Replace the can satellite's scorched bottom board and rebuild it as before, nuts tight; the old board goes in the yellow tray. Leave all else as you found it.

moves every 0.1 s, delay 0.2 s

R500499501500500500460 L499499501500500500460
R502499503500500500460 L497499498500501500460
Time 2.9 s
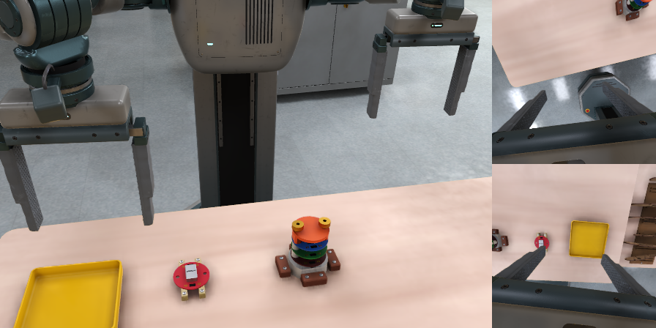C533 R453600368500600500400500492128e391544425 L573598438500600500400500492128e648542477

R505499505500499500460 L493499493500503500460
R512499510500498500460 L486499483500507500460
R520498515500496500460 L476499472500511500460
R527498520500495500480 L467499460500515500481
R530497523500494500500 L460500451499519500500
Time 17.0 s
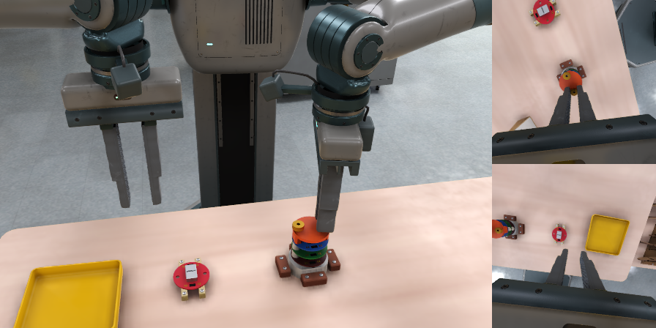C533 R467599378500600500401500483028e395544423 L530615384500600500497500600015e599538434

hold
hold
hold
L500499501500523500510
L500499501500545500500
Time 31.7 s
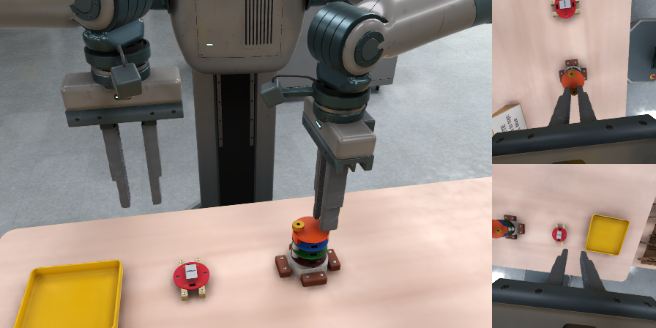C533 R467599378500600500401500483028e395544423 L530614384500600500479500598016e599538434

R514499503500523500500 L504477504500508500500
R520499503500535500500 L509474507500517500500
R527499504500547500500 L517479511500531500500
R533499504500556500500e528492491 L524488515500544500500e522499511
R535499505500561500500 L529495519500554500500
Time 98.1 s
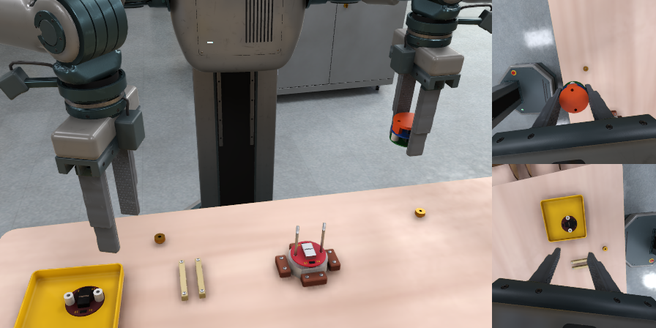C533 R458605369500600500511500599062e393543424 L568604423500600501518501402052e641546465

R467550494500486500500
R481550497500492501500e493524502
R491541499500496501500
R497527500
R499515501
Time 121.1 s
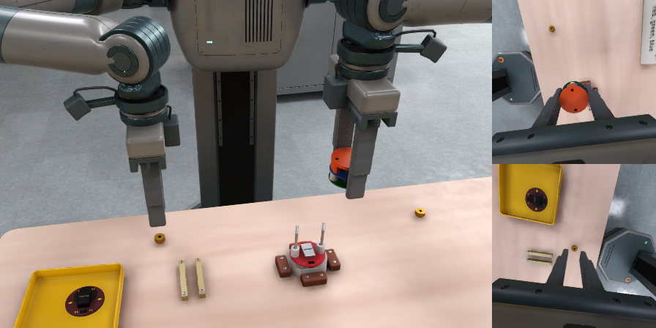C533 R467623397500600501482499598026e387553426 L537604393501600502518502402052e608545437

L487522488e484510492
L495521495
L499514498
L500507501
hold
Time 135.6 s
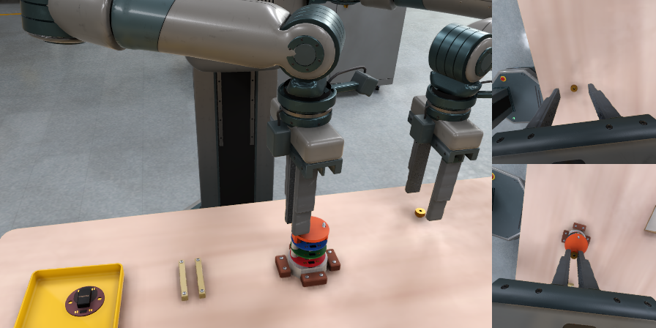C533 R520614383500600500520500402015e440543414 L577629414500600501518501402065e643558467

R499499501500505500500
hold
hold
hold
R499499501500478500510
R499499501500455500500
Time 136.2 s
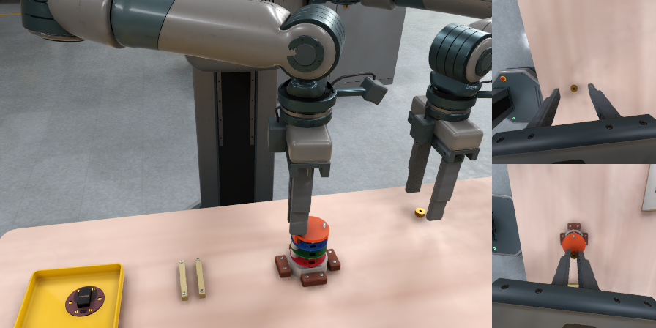C533 R520614383500600500502500400015e441542414 L577629414500600501518501402065e643558467

R499499501500436500500
R499499501500428500500
R499499501500425500500
R499499501500424500500
R499499501500424499500
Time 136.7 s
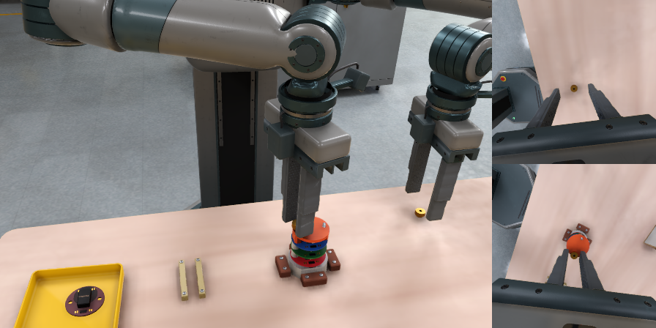C533 R520614383500600500554500416025e441544414 L577629414500600501518501402065e643558467

R499499501500424499500
R499499501500424500500
R499499501500424500500
R499499501500424500500
R499499501500424500500
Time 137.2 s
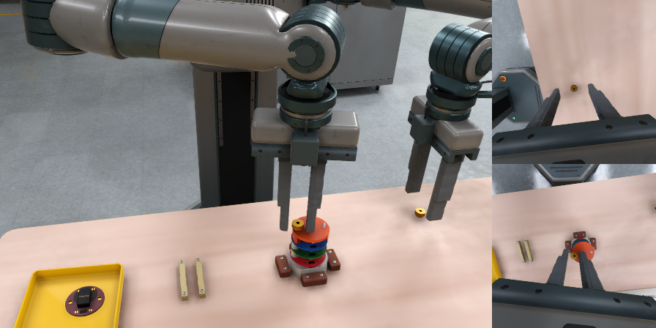C533 R520614383500600501600500501025e440546414 L577629414500600501518501402065e643558467

R499499501500424500500
R499499501500424499500
R499499501500424499500
R499499501500423500500
R498499501500423500500
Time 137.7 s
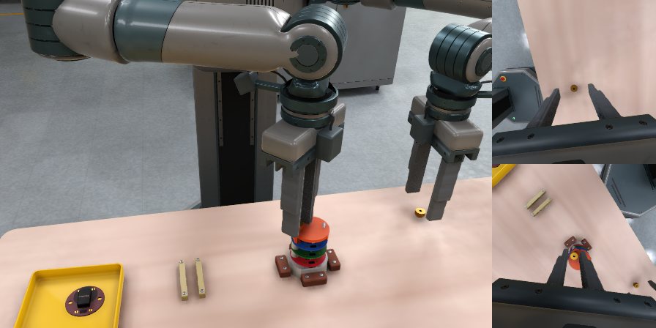C533 R520614383499600500551500586025e441548414 L577629414500600501518501402065e643558467

R499499501500424500500
R499499501500424500500
R499499501500424500500
R499499501500424500500
R499499501500424500500
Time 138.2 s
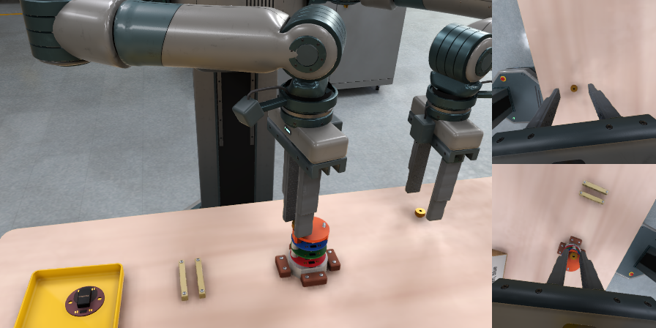C533 R520614383500600500454500589025e441550414 L577629414500600501518501402065e643558467

R499499501500424500500
R499499501500424500500
R499499501500424500500
R499499501500424500500
R499499501500423500500
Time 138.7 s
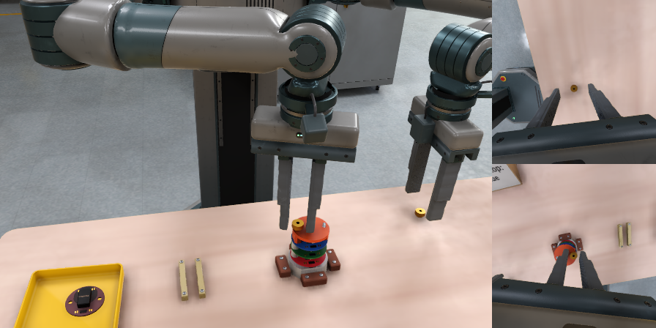C533 R520614383500600500400500507025e440551413 L577629414500600501518501402065e643558467

R499499501500427500500
R499499501500446500500
hold
hold
hold
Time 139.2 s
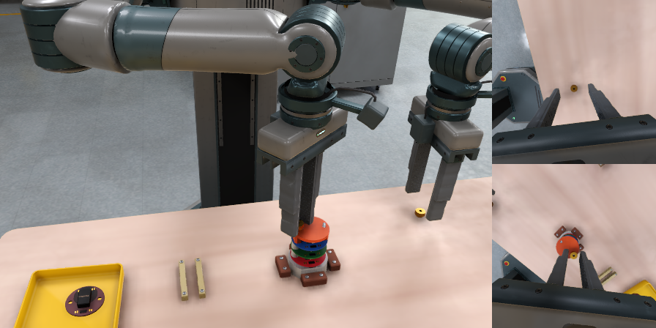C533 R520614383500600500438500422025e440552413 L577629414500600501518501402065e643558467

hold
hold
R499499501500522500474
R499499501500545500500
R499499501500564500500
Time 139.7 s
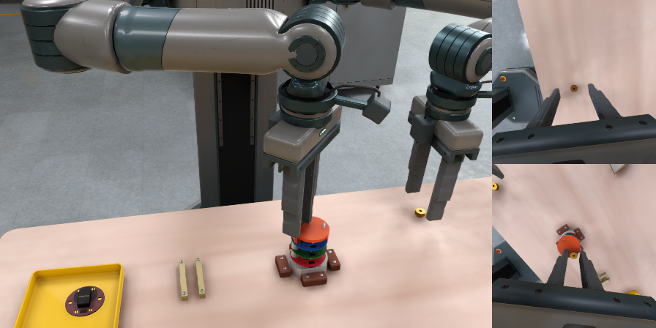C533 R520614383500600500447500415025e440552413 L577629414500600501518501402065e643558467

R499499501500572500500
R498499500500575500500
R498499500500576500500e500496501
R498499501500576500500
R498499501499576500500
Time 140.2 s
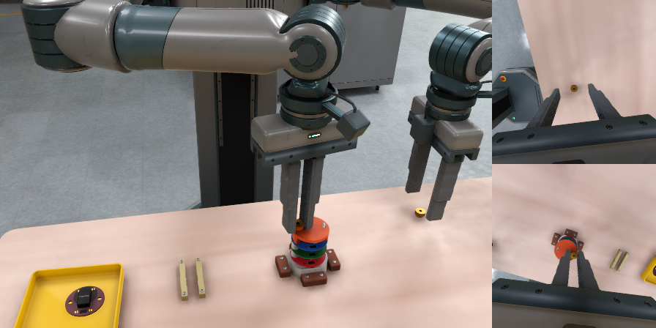C533 R520614383500600500404500474015e441552413 L577629414500600501518501402065e643558467

R498499501499576500500
R498499501500576500500
R498499500500576500500
R498499501500576501500
R498499501500576501500
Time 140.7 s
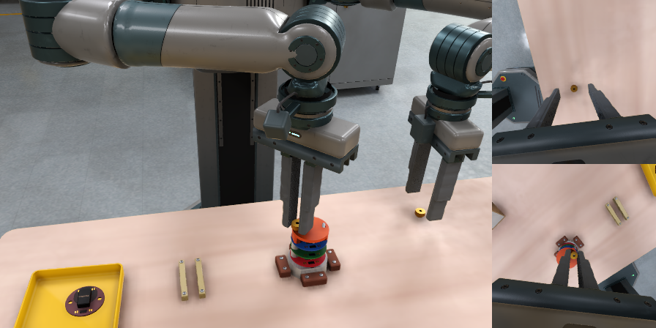C533 R520614383500600500427500568015e440550414 L577629414500600501518501402065e643559467

R498499501500576501500
R498499501500576501500
R498499501500576501500
R498499501500576501500
R498499501500577501500
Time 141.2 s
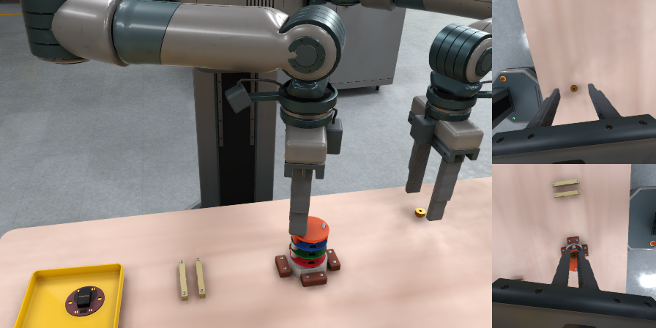C533 R520614383500600500519500598015e440549414 L577629414500600501518501402065e643559467

R498499501500577500500
R498499502500576500500
R498499502500576500500
R498499502500576501500
R499499501500576501500e504494501
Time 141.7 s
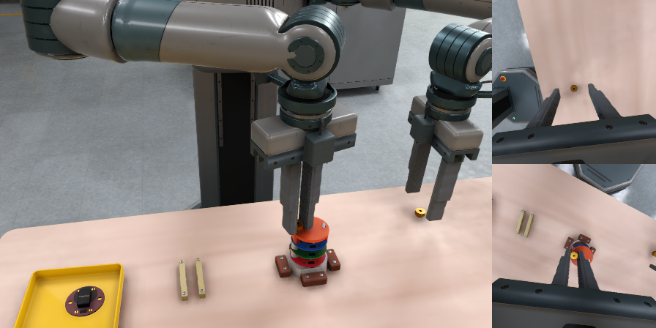C533 R520614382501600500594499534015e440547414 L577629414500600501518501402065e643559467

R499499501501576501500
R499499501500576500500
R499499501500574500500
R499499501500561500500
R499499501500547500500
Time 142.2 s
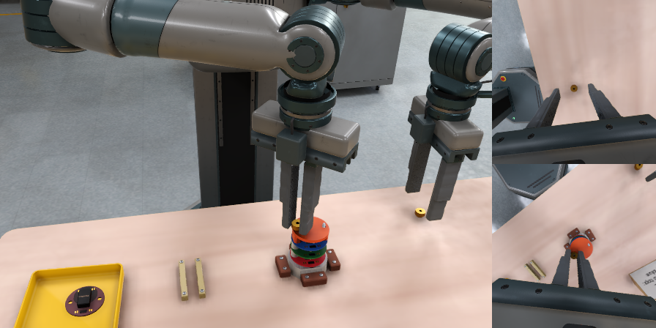C533 R520614383500600500579500438015e440545414 L577628414500600501518501402065e643558467

R499499501500535500500
R499499501500529500500
R499499501500526500500
R499499501500524500500
R499499501500517500500
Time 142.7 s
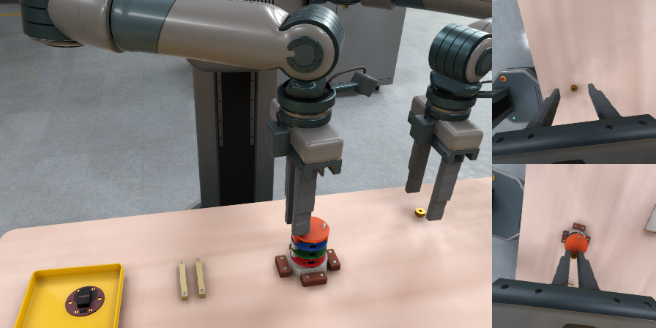C533 R520614383500600500524500403015e440543414 L577629414500600501518501402065e643558467

R499499501500510500500
hold
hold
hold
hold
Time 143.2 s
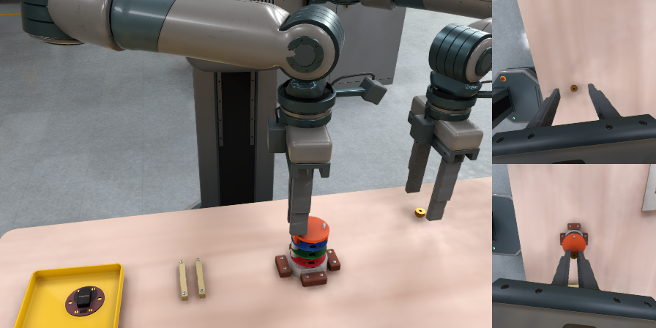C533 R520614383500600500503500400015e440543414 L577629414500600501518501402065e643558467

R499499501500477500510 L499504501500500500464
R499499501500455500500 L498509501
R499499501500436500500 L498514501
R499499501500428500500 L499514501
R499499501500425500500 L499510501
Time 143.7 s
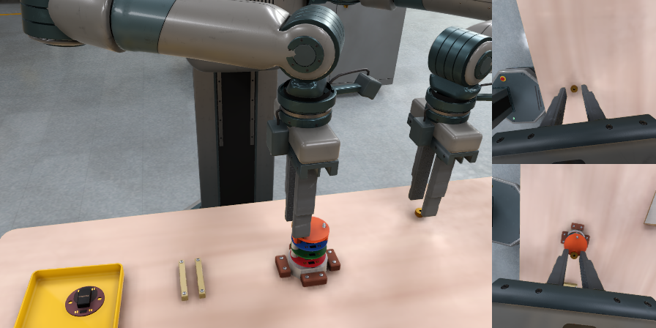C533 R520614383500600500528500404025e440543414 L577630414500600501518501402029e643559467

R499499501500424500500
R499499501500424500500
R499499501500424500500
R499499501500424500500
R499499501500424500500
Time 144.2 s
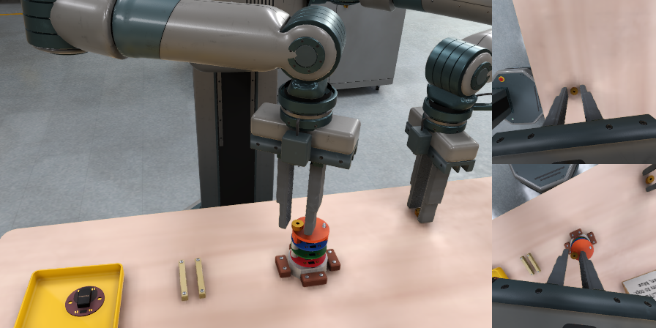C533 R520615383500600501596500472025e440546414 L577634414500600501518501402029e643561467

R499499501500424499500
R499499501500424499500
R498499501500424499500
R498499501500424500500
R499499501500424500500
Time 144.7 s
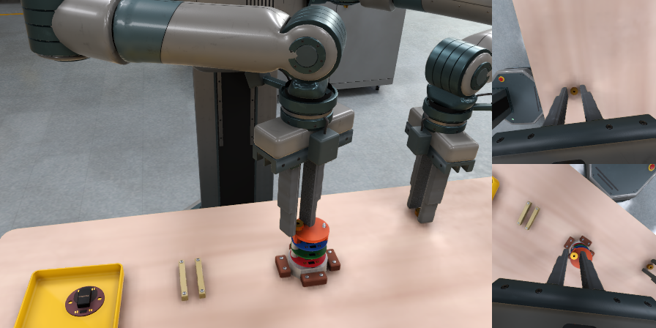C533 R520614383500600501575500567025e441548414 L577634414500600501518501402029e643561467

R499499501500424500500
R499499501500423500500
R499499501500423500500
R499499501500424500500
R499499501500424500500
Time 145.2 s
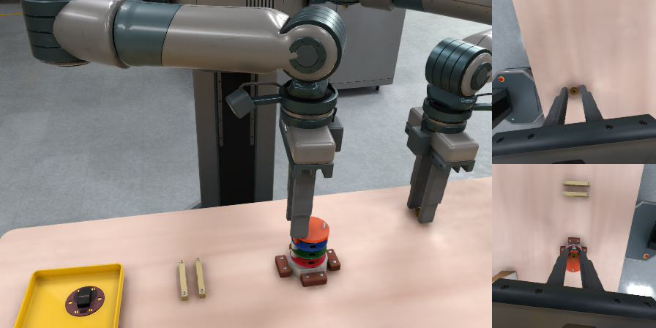C533 R520614383499600500482500598025e441550414 L577634414500600501518501402029e643561467

R499499501500424500500
R499499501500424500500
R499499501500424500500
R499499501500424500500
R499499501500424500500
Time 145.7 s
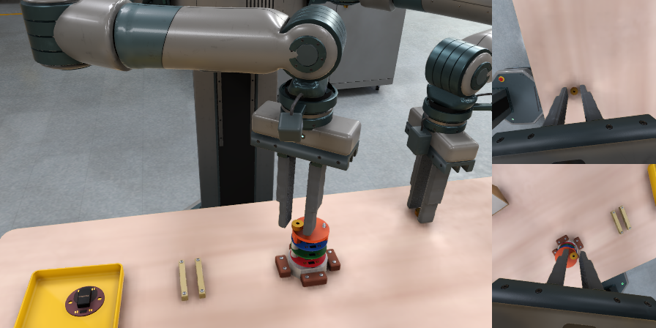C533 R520614383499600500407500537025e441551413 L577634414500600501518501402029e643561467

R499499501500424500500
R499499501500423500500
R499499501500427500500
R499499501500446500500
hold
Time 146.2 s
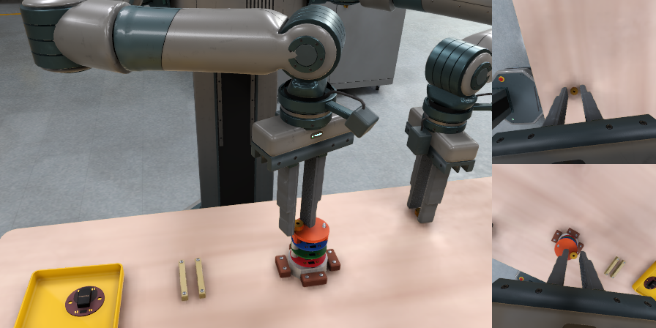C533 R520614383500600500420500440025e440552413 L577634414500600501518501402029e643561467

hold
R499499501500495500500
hold
hold
hold
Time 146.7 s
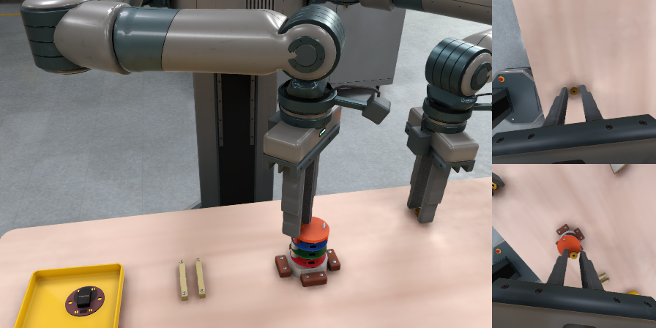C533 R520614383500600500447500415025e440552413 L577634414500600501518501402029e643561467

R499499501500523500474 L499499501500500500471
R499499501500546500500
R499499501500565500500
R499499501500572500500e503497500
R499499501500575500500
